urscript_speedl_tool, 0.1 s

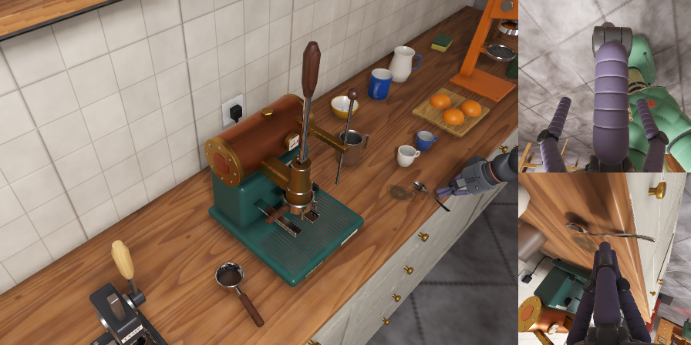R 541 954 871, -55 79 26, 68 61 -42, 2. L 122 940 152, 0 100 0, 2 0 100, 102. Camera 995, 0 71 71, 100 0 0

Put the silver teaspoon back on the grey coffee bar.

speedl(in_tool([0.001, -0.003, 0.013, -0.02, -0.01, -0.05]), a=5) # right
rq_move(255) # right
speedl(in_tool([0.000, 0.000, 0.000, 0.00, 0.00, 0.00]), a=5) # left
rq_move(0) # left
